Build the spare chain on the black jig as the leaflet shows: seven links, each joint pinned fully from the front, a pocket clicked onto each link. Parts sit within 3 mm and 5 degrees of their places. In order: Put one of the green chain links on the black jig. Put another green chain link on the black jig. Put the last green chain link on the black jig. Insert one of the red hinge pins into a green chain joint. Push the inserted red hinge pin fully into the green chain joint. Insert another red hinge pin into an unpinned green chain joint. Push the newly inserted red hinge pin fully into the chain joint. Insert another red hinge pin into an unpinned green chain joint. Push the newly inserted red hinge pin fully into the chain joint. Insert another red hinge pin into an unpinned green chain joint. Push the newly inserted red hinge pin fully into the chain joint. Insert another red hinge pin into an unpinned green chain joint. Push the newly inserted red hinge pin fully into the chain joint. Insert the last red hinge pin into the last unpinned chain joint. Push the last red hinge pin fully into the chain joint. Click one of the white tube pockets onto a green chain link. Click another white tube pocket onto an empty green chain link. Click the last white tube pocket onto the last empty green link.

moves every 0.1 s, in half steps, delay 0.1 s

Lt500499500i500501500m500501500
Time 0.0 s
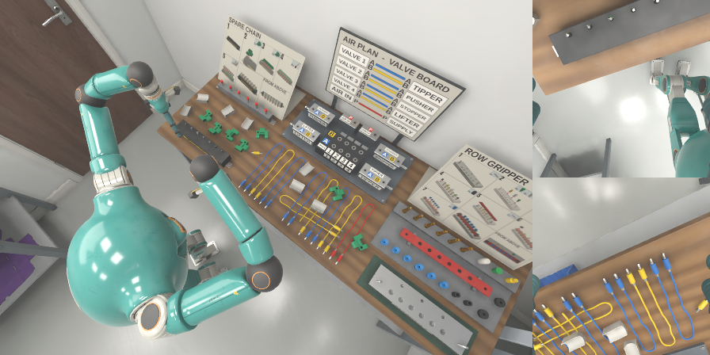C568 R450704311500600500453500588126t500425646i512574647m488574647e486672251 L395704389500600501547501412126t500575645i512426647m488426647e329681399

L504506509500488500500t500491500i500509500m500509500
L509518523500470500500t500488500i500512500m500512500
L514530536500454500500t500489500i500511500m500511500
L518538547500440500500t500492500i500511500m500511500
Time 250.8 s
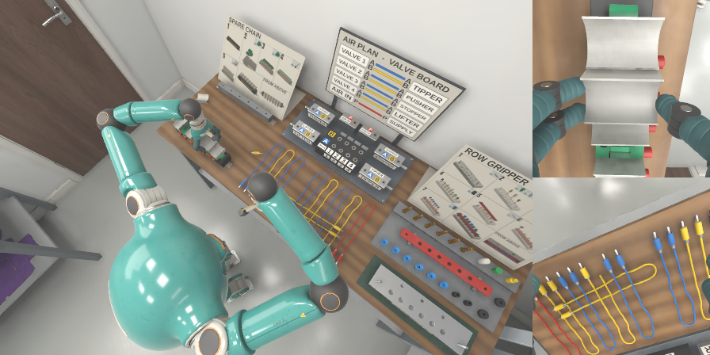C568 R487704298500600500449500586126t500425646i512574647m488574647e525672240 L424736380501600500434500425053t500536645i512465647m488466646e349688377

hold
L500506500
L500512498500498498500
L500516498
L500516500
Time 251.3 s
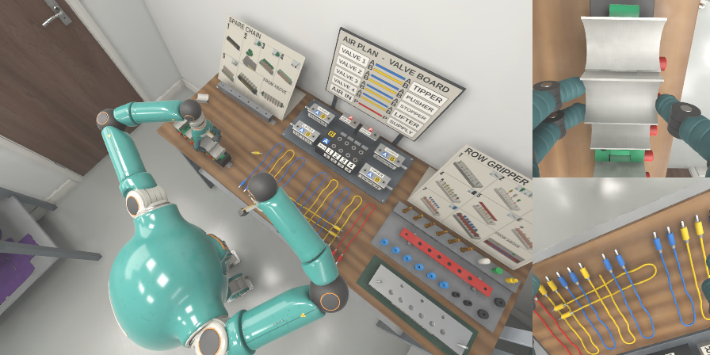C568 R487704298500600500449500586126t500425646i512574647m488574647e525672240 L424738380502600500435501424053t500536645i512465647m488466646e348689376

L500512500
L500508500
hold
L500502500
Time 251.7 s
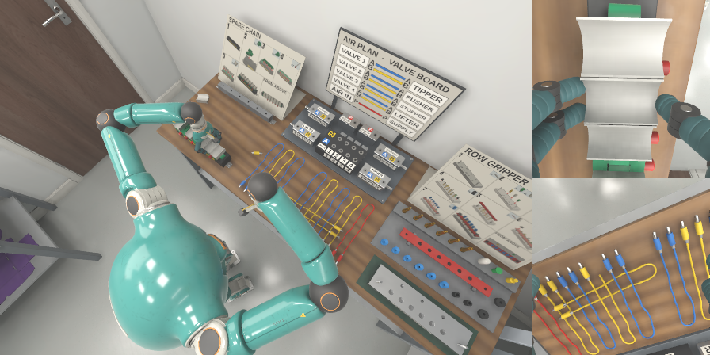C568 R487704298500600500449500586126t500425646i512574647m488574647e525672240 L424741380502600500434501424053t500535645i512465647m488466646e348689376

hold
hold
L500506500502502502500t500496500i500504499m500504499
L500510500503502503500t500493500i500506499m500506499
L500512500t500492499i500506499m500506499
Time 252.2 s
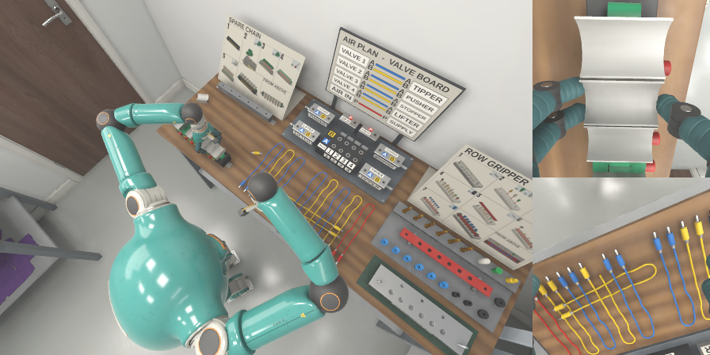C568 R487704298500600500449500586126t500425646i512574647m488574647e525672240 L424741380501600501434501425052t500535645i512466646m488467646e348689376

L498512500i500506499
hold
hold
L500502500
L500496500
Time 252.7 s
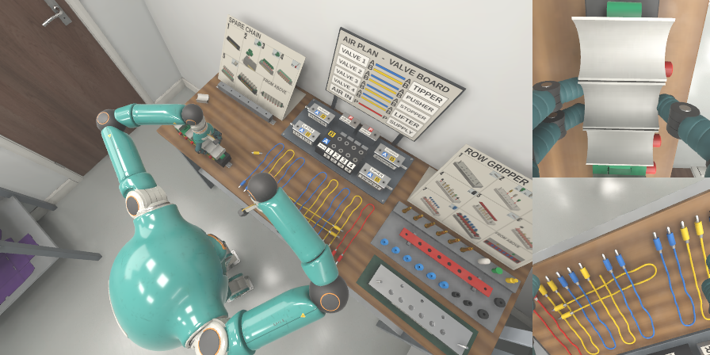C568 R487704298500600500449500586126t500425646i512574647m488574647e525672240 L424742380501600502434502425051t500535645i512466646m488467646e348689376

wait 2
Lt500494500i500505500m500505500
Lt500498500i500502500m500502500
Lt500501500i500499500m500499500
Lt500502500i500498500m500498500
Lt500503500i500497500m500497500
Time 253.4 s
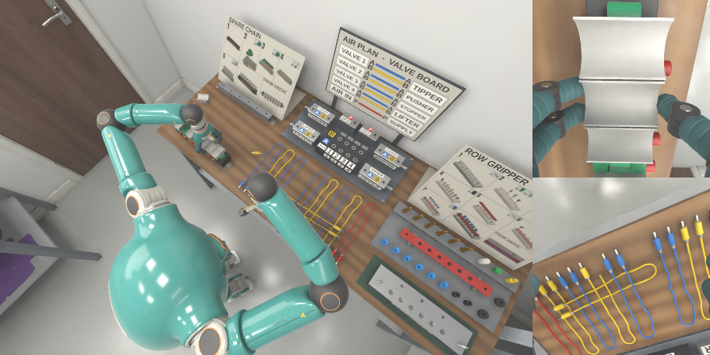C568 R487704298500600500449500586126t500425646i512574647m488574647e525672240 L424741380501600501434501425055t500537646i512464646m488465646e348689376

Lt500504500i500496500m500496500
Lt500506500i500495500m500494500
Lt500504500
hold
Lt500501500
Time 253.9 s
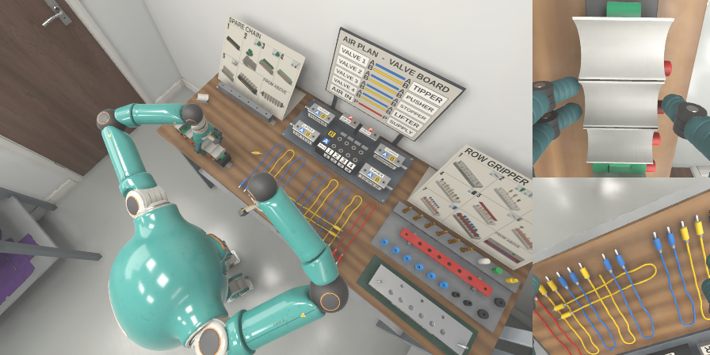C568 R487704298500600500449500586126t500425646i512574647m488574647e525672240 L424741380501600501434501425066t500542646i512459646m488459646e348689376

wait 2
L500498500
L500494500
L500490500
L500492500
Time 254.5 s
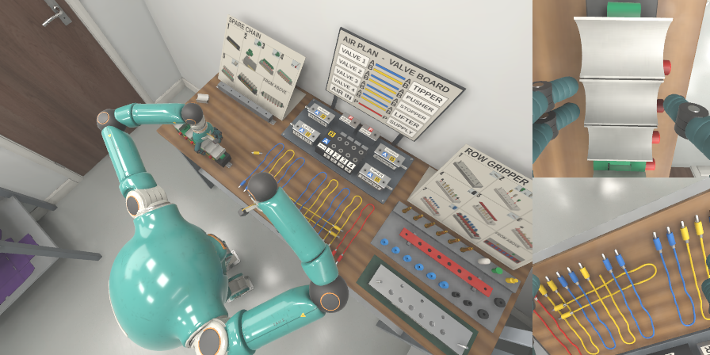C568 R487704298500600500449500586126t500425646i512574647m488574647e525672240 L424740380501600502434502425066t500543646i512459646m488459646e348689377

hold
hold
L498474510500494500500t500499500i500501500m500501500e500492498
L492452525500482500500
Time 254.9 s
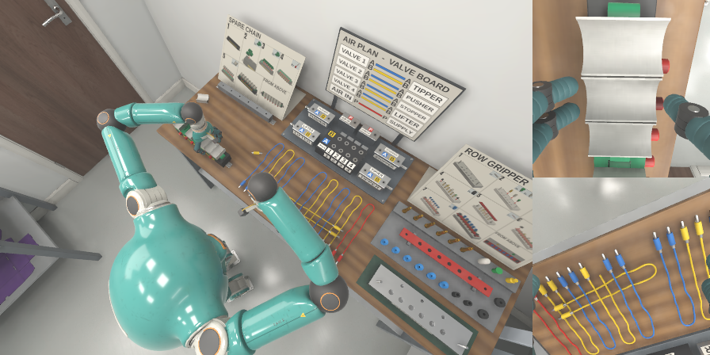C568 R487704298500600500449500586126t500425646i512574647m488574647e525672240 L424737381501600501435502424066t500543646i512459646m488459646e348688376

L486464552500458500500
L480484582500436502500
L477498595500426502500
L475504595500424502500
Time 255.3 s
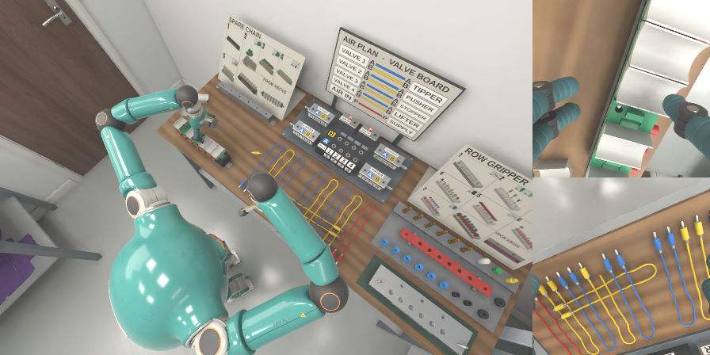C568 R487704298500600500449500586126t500425646i512574647m488574647e525672240 L419732396500600501473501404065t500542646i512459646m488459646e348688376

L475506595502424500500
L475506595502424500500
L475506595502426502500
L477506595502426502500
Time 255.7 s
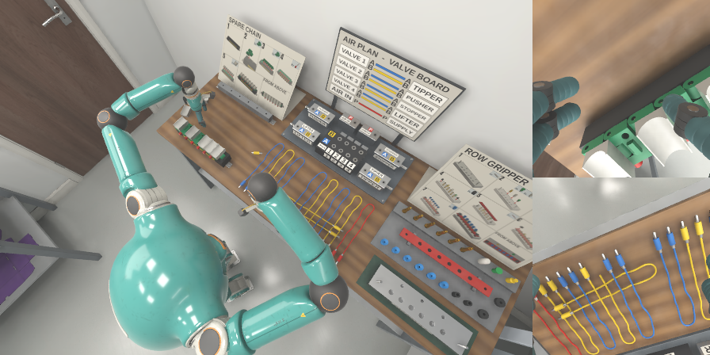C568 R486704298500600500449500586126t500425646i512574647m488574647e525672240 L413734417499600500530500405065t500542646i512460646m488459646e351686377

L477506595503424503500
L477508595503424503500
L476512597504426501500
L475518595504426501500
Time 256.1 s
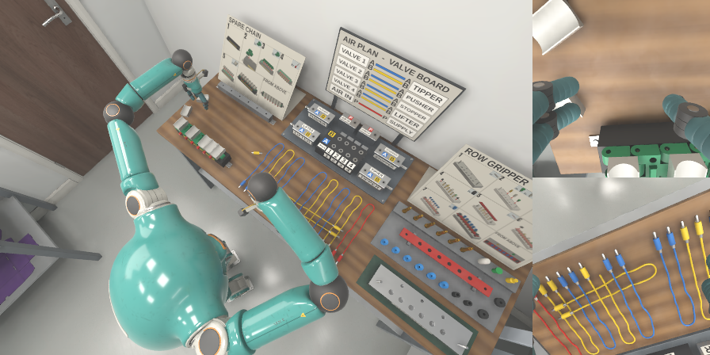C568 R487704298500600500449500586126t500425646i512574647m488574647e525672240 L409735436498600499573501432065t500542646i512460646m488459646e358682379

L476536587503430503500
L481554576503442503500
L489556549504464501500
L497550524504484501500
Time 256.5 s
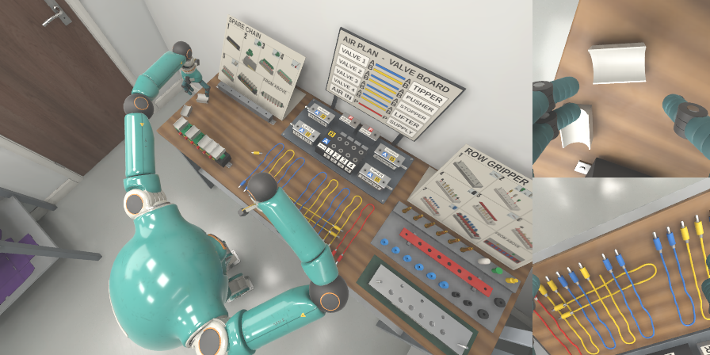C568 R487704298500600500449500586126t500425646i512574647m488574647e525672240 L404745454497600500597503475065t500542646i512460646m488459646e381679383

L498530508
hold
L500500500
hold
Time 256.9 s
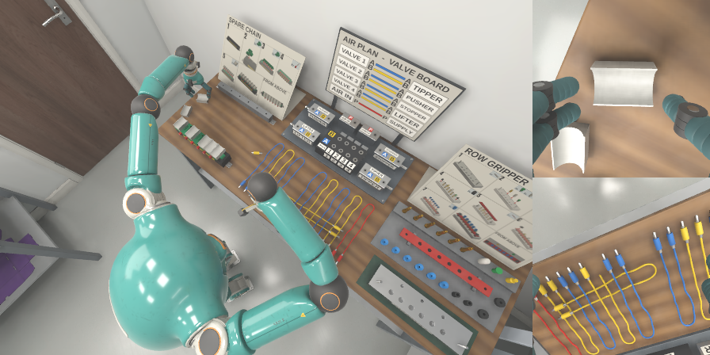C568 R487704298500600500449500586126t500425646i512574647m488574647e525672240 L404749454497600500597503477065t500542646i512460646m488459646e382680384

L500504500
L500516500
L500528498
L502532498500502498500e508504502
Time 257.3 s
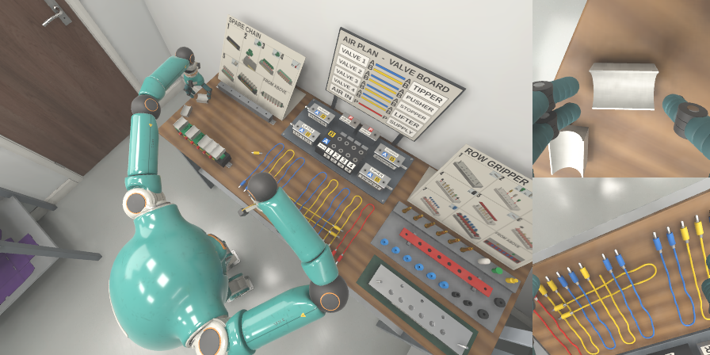C568 R487704298500600500449500586126t500425646i512574647m488574647e525672240 L404752454497600500597503477065t500542646i512460646m488459646e383681384

L502528498e512500503
L502516498
L500506500
hold
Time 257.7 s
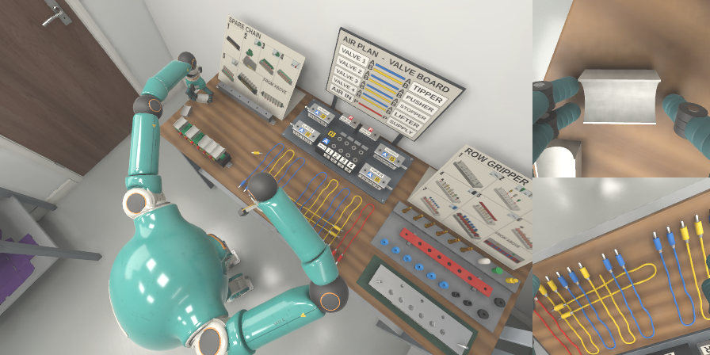C568 R487704298500600500449500586126t500425646i512574647m488574647e525672240 L404756454498600501597502476065t500542646i512460646m488459646e384681384

hold
L500502500t500496500i500504500m500504500
L500504498502500500500t500495500i500505500m500505500
Lt500495500i500505500m500505500
Lt500495500i500505500m500505500
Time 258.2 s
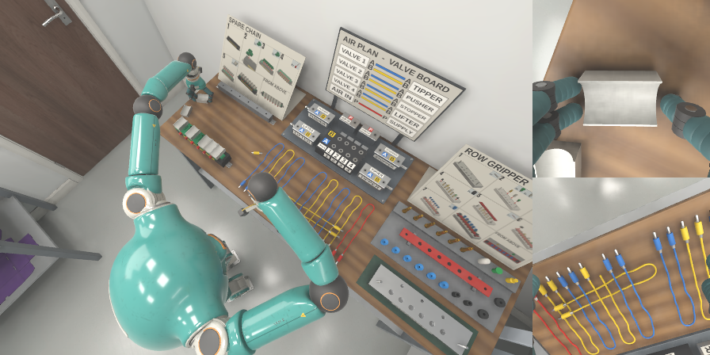C568 R487704298500600500449500586126t500425646i512574647m488574647e525672240 L404757454498600502597502476059t500539646i512463646m488463646e383681384

Lt500495500i500505500m500505500
Lt500495500i500505500m500505500
Lt500500499i500499500m500505500
Lt500497499i500501500m500501500
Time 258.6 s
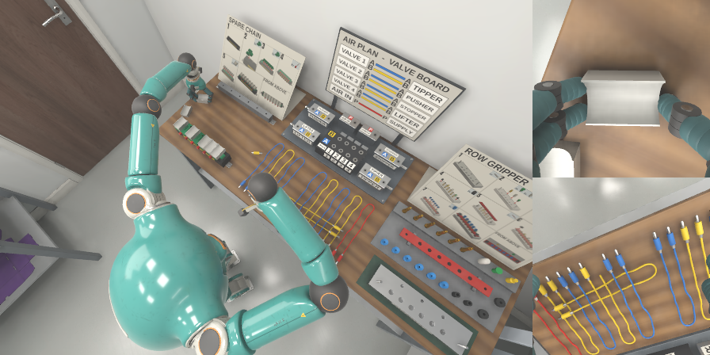C568 R487704298500600500449500586126t500425646i512574647m488574647e525672240 L404757454498600502597502476054t500538645i512466646m488468647e383681384

Lt500496500i500502500
Lt500495500
Lm500501500
Lm500502500
L500500500
L500494502
L500488502
L500480500
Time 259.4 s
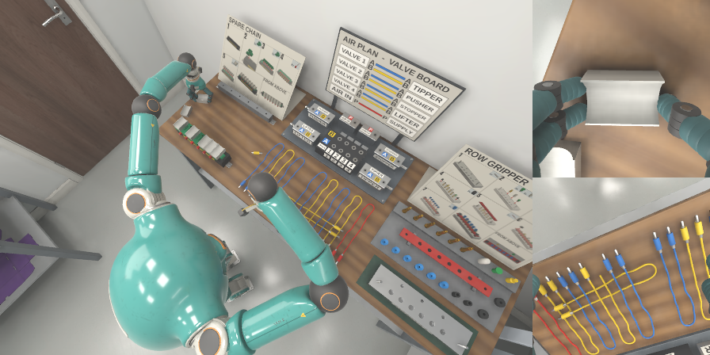C568 R487704298500600500449500586126t500425646i512574647m488574647e525672240 L404756454498600502597503476053t500536646i512466647m488467647e383680384

L500478498
L500486500
hold
hold
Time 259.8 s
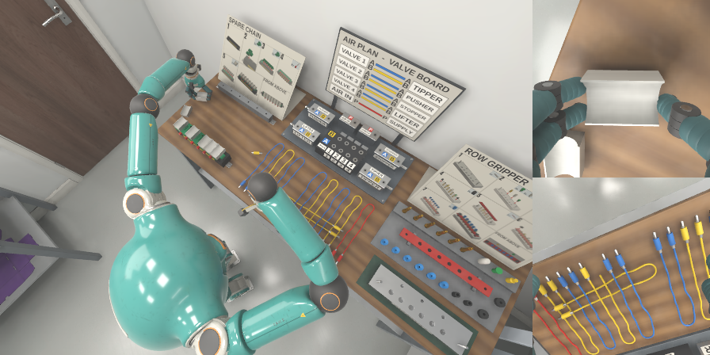C568 R487704298500600500449500586126t500425646i512574647m488574647e525672240 L404752454498600502597503476053t500536646i512466647m488467647e382679383

hold
L502474492500506500500
L502452484500514500500
L502450474498524500500
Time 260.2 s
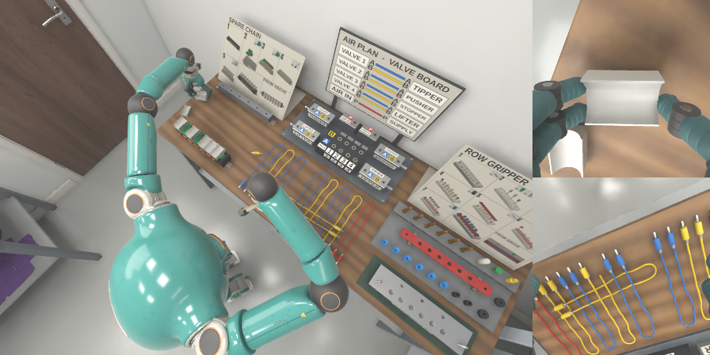C568 R487704298500600500449500586126t500425646i512574647m488574647e525672240 L404747453498600502596503471053t500536646i512466647m488467647e378677383

L504460466498532500500
L504470462498536500500
L504478462498536500500
L504482462500536500500
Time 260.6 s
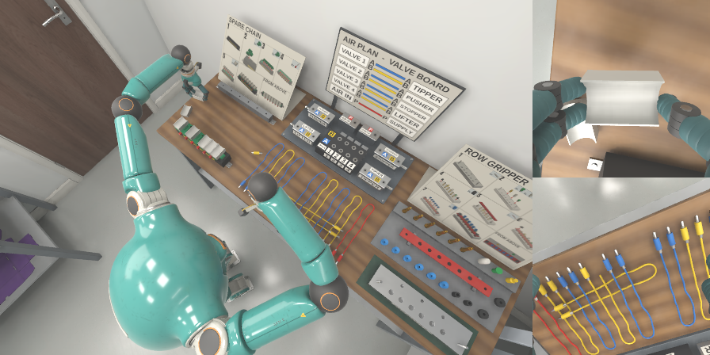C568 R487704298500600500449500586126t500425646i512574647m488574647e525672240 L405739445498600502585502448053t500536646i512466647m488467647e365679381

L504484462500536500500
L504486462498536502500
L502488462498536502500
L502490462498536500500
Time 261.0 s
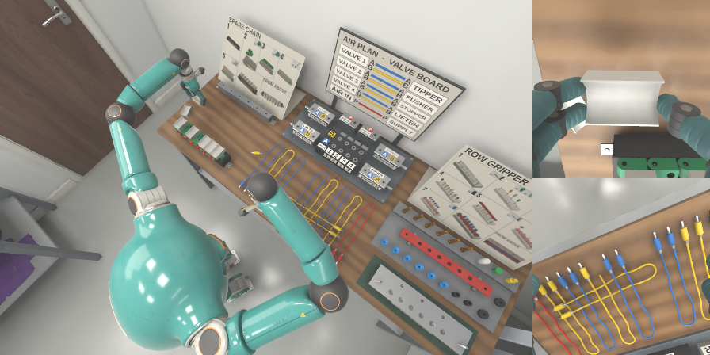C568 R487704298500600500449500586126t500425646i512574647m488574647e525672240 L405736436498600502567503426053t500536646i512466647m488467647e356687380

L502490462498536500500
L502490462498536500500
L502492462500536500500
L504494462500536500500
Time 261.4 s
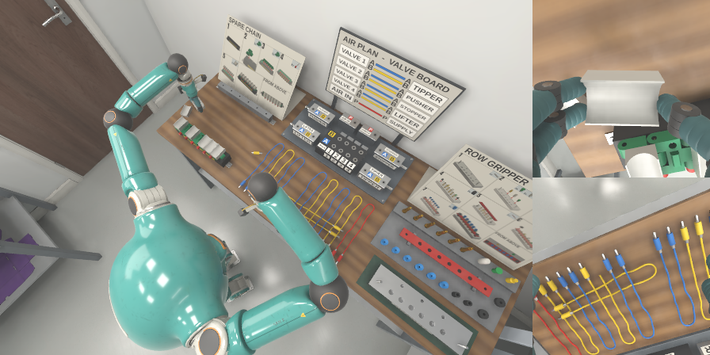C568 R487704298500600500449500586126t500425646i512574647m488574647e525672240 L406734428499600502544503410053t500536646i512466647m488467647e351692379

L504494464498536500500
L502494462498536500500
L502494462498536500500
L502494462498536500500e487502493
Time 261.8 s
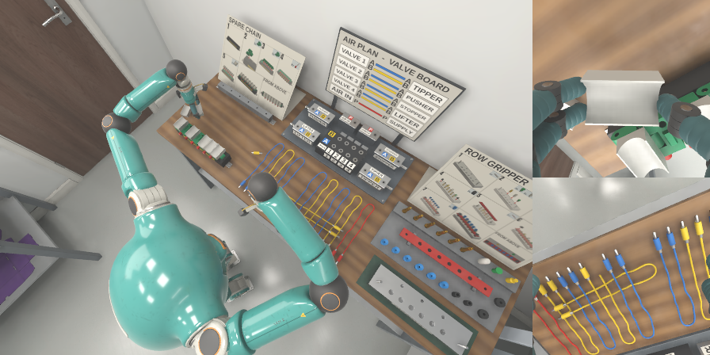C568 R487704298500600500449500586126t500425646i512574647m488574647e525672240 L407733420499600502518502402053t500536646i512466647m488467647e348696377

L502494462500536500500e484494490
L502494462500536500500e484498490
L502494464498536500500e486496491
L502496464498536500500e486496491
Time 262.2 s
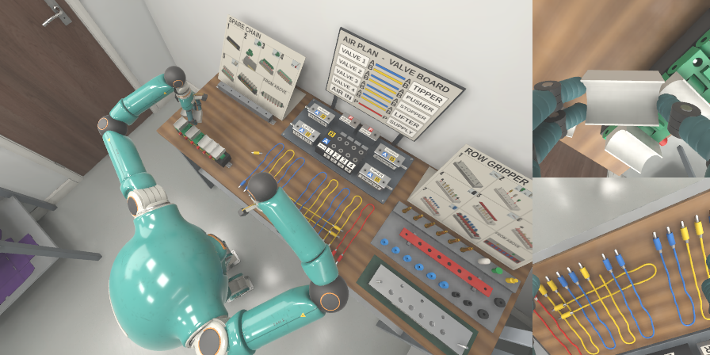C568 R487704298500600500449500586126t500425646i512574647m488574647e525673240 L407732411500600502490502401053t500536646i512466647m488467647e344695375

L504494462500536500500e489500493
L504494462500534500500e491496494
L502496462500534500500e488492491
L502496464500536500500e488496491
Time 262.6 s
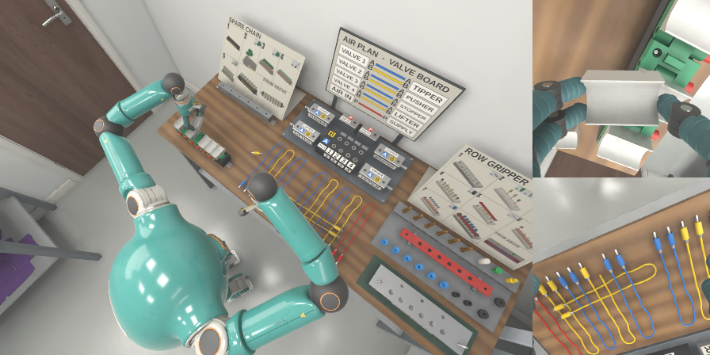C568 R487704298500600500449500586126t500425646i512574647m488574647e525672240 L408731403500600503463503407053t500536646i512466647m488467647e341694373

L502496464498536500500
L502500462498536500500
L504504464500534500500
L502514472500526500500
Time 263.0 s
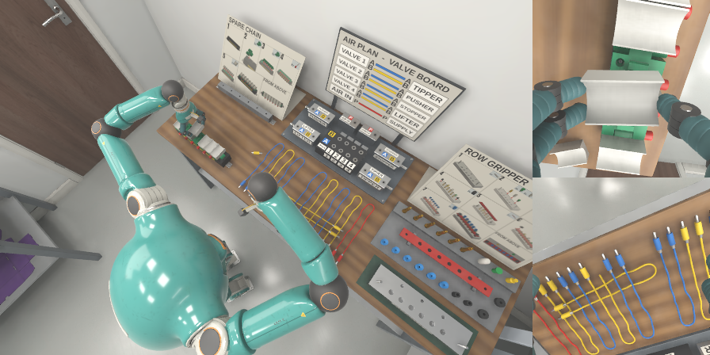C568 R487704298500600500449500586126t500425646i512574647m488574647e525673240 L409731394501600503439503421053t500536646i512466647m488467647e340696372

L500518482500518500500
L500512492
L500504498498502500500
hold
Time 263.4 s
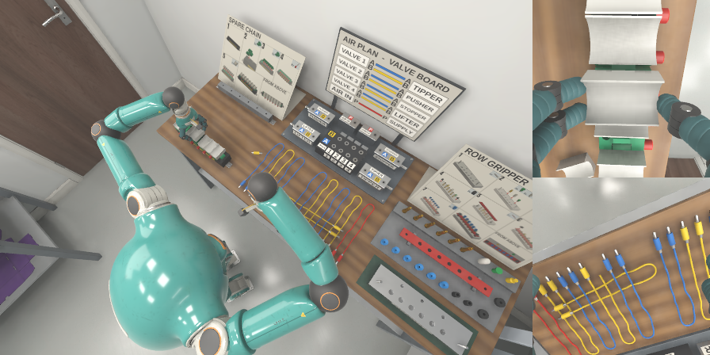C568 R487704298500600500449500586126t500425646i512574647m488574647e525673240 L409734392501600502433502426053t500536646i512466647m488467647e339697371

hold
L502502500
L502504498
L502504498
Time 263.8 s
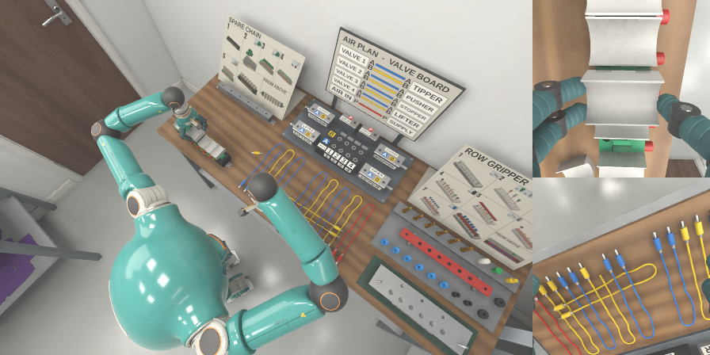C568 R487704298500600500449500586126t500425646i512574647m488574647e525673240 L409734392501600502433502426053t500536646i512466647m488467647e339697372

L500502500500502500500
hold
hold
L500500500
L500504500500500498500
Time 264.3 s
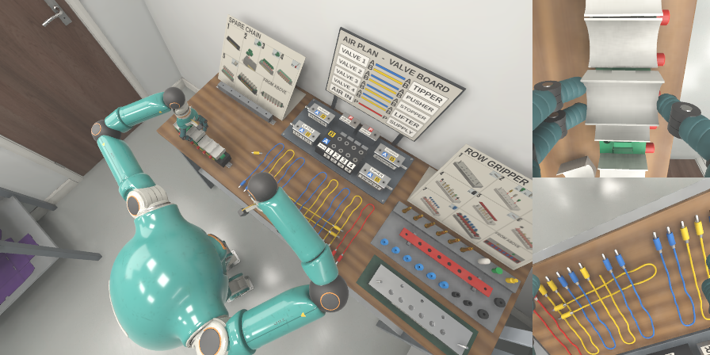C568 R487704298500600500449500586126t500425646i512574647m488574647e525673240 L409734392501600502432502427053t500536646i512466647m488467647e339697372

L500508500
L500508500
hold
L500502500
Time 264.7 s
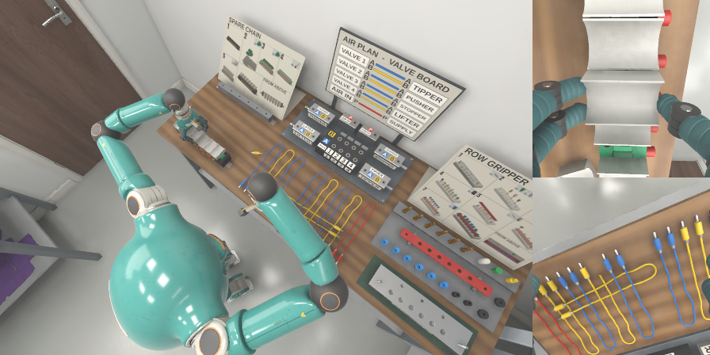C568 R487704298500600500449500586126t500425646i512574647m488574647e525673240 L409736392502600502432503427053t500536646i512466647m488467647e338698371

hold
hold
L500508500500498500500
L498516500
L498518500
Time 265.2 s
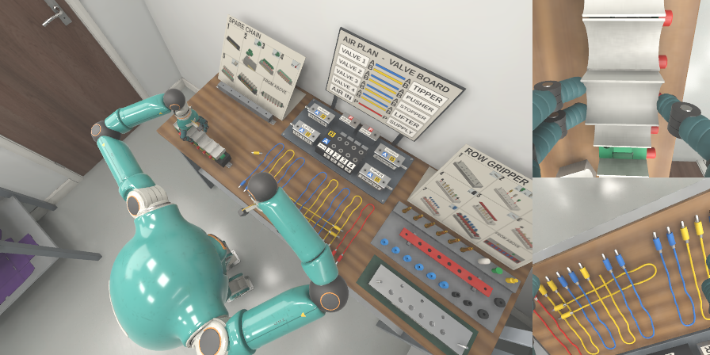C568 R487704298500600500449500586126t500425646i512574647m488574647e525673240 L409737392502600502433503426053t500536646i512466647m488467647e338698371

L500516500
L500512500
L500508500
hold
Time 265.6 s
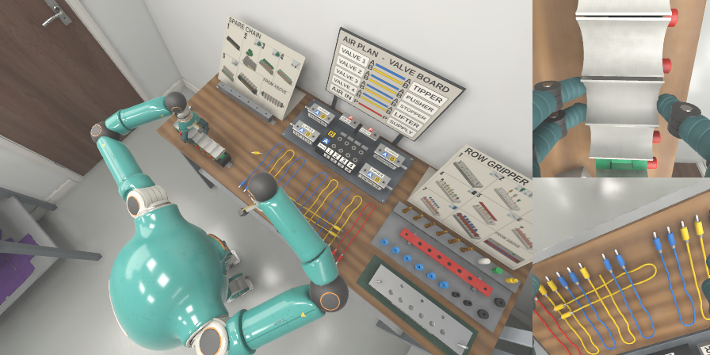C568 R487704298500600500449500586126t500425646i512574647m488574647e525673240 L409740392502600502433503426053t500536646i512466647m488467647e337699370

L500502500
hold
hold
L500504500500500502500t500495499i500504499m500504499
L500510500t500492499i500507499m500507499
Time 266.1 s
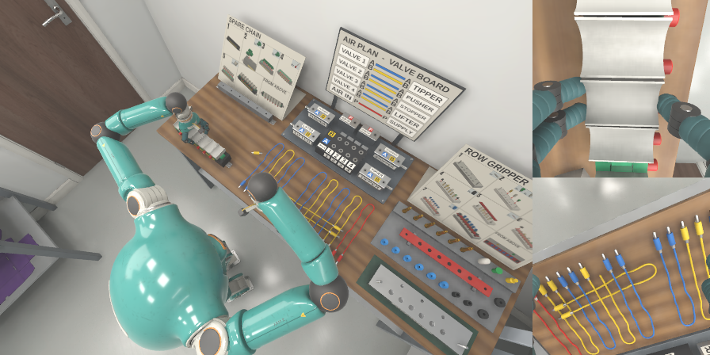C568 R487704298500600500449500586126t500425646i512574647m488574647e525673240 L409741392502600502433503426052t500536645i512466647m488467647e337699371

L500510500500500502500
L500510500t500492499
hold
Lm500506499
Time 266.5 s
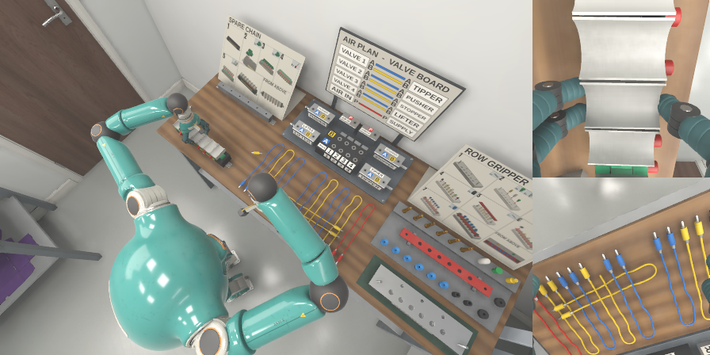C568 R487704298500600500449500586126t500425646i512574647m488574647e525673240 L409742392501600502433502426051t500536645i512466646m488468646e338699371

L500502500
L500498500
L500494500
L500492500
hold
